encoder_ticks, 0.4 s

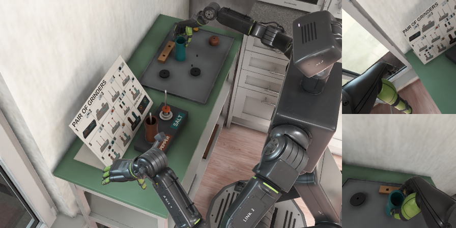R joints 38 51 -22 67 64 -56 19, 599 -457 895, 12 35 -93, 94 -33 0, 31, tips 15 13 125, 15 75 125, 6 43 69, -9 40 61, -21 40 56. L joints 32 59 -9 114 56 -90 25, 475 368 1025, 0 0 -100, -100 0 0, 96, tips 15 12 123, 21 -106 124, 4 -106 125, -13 -107 122, -28 -104 102. Torso joints 436. Base. Camera 135 848 2085, 23 -58 -78, -93 -36 0
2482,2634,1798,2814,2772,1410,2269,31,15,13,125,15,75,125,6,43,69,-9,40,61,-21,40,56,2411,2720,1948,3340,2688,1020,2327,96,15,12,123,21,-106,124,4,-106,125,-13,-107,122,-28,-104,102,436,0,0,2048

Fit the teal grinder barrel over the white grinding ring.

2501,2653,1795,2940,2771,1328,2329,16,16,32,121,17,58,122,7,43,64,-10,41,57,-21,40,53,2411,2720,1949,3340,2688,1021,2327,96,15,12,123,21,-106,124,4,-106,125,-13,-107,122,-28,-104,102,436,0,0,2048
